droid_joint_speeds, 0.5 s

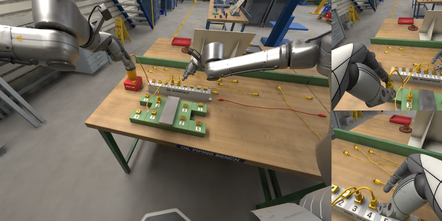R joints 90 65 -104 102 51 -35 114, 770 -217 139, 13 46 -88, 94 -34 -4, 13, tips 15 30 135, 17 72 136, 7 46 75, -11 43 69. L joints 105 68 -90 129 63 -51 115, 613 49 310, 4 -51 -86, -100 -7 0, 2, tips 16 -37 134, 19 -61 137, 7 -49 68, -11 -47 60. Torso joints 691. Base. Head -9 46. Camera 136 -13 540, 68 -10 -72, -15 -99 0

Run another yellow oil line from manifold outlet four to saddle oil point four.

[0.52, 0.28, -0.20, 0.33, 0.41, -0.39, -0.52, 0.88, 0.000, 0.003, 0.000, 0.000, 0.000, 0.000, 0.000, 0.003, 0.007, 0.000, 0.000, 0.003, -0.06, -0.01, -0.01, 0.00, -0.08, 0.01, 0.03, 1.00, 0.000, 0.000, 0.000, 0.000, 0.000, 0.000, 0.000, 0.000, 0.000, 0.000, 0.000, 0.000, -0.002, 0.000, 0.000, 0.000, 0.00, 0.00]
